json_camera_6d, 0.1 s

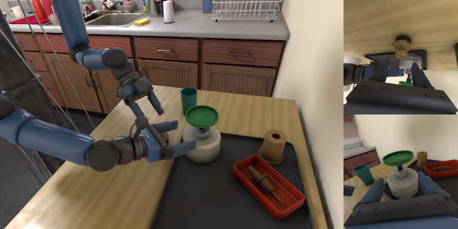R 30 59 601, 88 -18 45, 47 50 -72, 90. L -64 5 685, 54 84 -1, 72 -46 52, 59. Base. Camera 512, -6 -80 -60
{"right": {"position": [0.030, 0.059, 0.601], "rotation": [0.093, -0.844, -0.528, 0.474, 0.504, -0.722], "gripper": 0.090}, "left": {"position": [-0.064, 0.005, 0.685], "rotation": [-0.438, 0.287, 0.852, 0.720, -0.456, 0.524], "gripper": 0.059}, "base": [0.000, 0.000, 0.000]}

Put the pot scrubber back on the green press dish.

{"right": {"position": [0.030, 0.059, 0.601], "rotation": [0.093, -0.844, -0.528, 0.474, 0.504, -0.722], "gripper": 0.090}, "left": {"position": [-0.057, 0.023, 0.690], "rotation": [-0.438, 0.287, 0.852, 0.720, -0.456, 0.524], "gripper": 0.059}, "base": [0.000, 0.000, 0.000]}
